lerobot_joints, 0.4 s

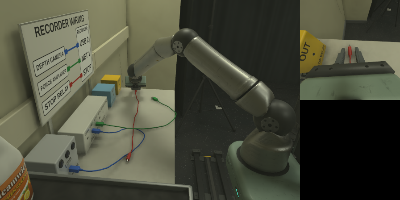R joints 32 56 -11 73 128 -28 -92, 565 -556 25, 10 -71 -70, -99 -15 0, 31. Torso joints 436. Base. Camera 367 643 537, 9 -90 -44, -99 -10 2
{"j1.pos": 31.9, "j2.pos": 55.6, "j3.pos": -11.4, "j4.pos": 72.9, "j5.pos": 127.7, "j6.pos": -27.9, "j7.pos": -92.1, "grip.pos": 28, "t1.pos": 436.3, "forward.pos": 0.0, "left.pos": 0.0, "turn_left.pos": 0.0}

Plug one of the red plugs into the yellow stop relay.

{"j1.pos": 31.8, "j2.pos": 56.6, "j3.pos": -11.7, "j4.pos": 72.5, "j5.pos": 127.3, "j6.pos": -27.4, "j7.pos": -91.1, "grip.pos": 28, "t1.pos": 436.3, "forward.pos": 0.0, "left.pos": 0.2, "turn_left.pos": 0.0}
